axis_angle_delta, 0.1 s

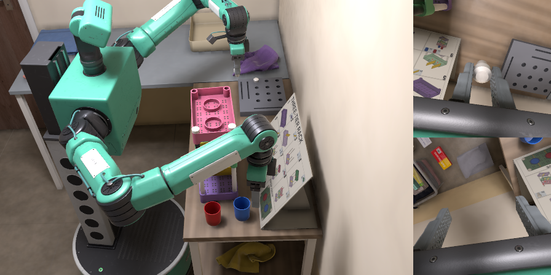R 636 -395 339, -1 0 -100, 6 100 0, 88. L 522 190 339, 0 0 -100, -19 98 0, 23. Base. Camera 677 -1195 1269, -15 72 -67, 99 15 -7

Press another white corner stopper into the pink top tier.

right position: 0.0 0.0 0.0
left position: -0.8 -4.7 2.8; rotation: -0.94 -0.25 -0.22 0.2; gripper: 0.0
base: 0.0 0.0 0.0
